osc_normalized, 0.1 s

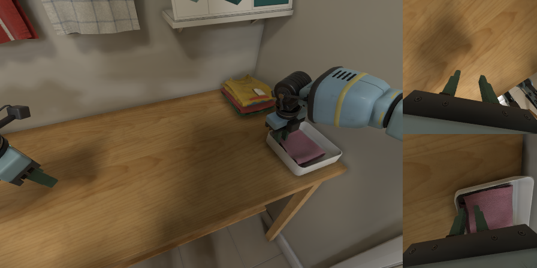R 647 -275 47, 6 -16 -99, 37 -91 17, 21. L 431 363 145, 21 -7 -97, -47 -88 -4, 43. Base. Head 0 45. Camera 192 0 521, 71 0 -71, 0 -100 0

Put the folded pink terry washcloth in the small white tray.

[-0.002, 0.002, 0.030, -0.001, 0.011, 0.002, 0.55, 0.000, 0.000, 0.000, 0.000, 0.000, 0.000, 0.21, 0.000, 0.000, 0.000, 0.000, 0.000]
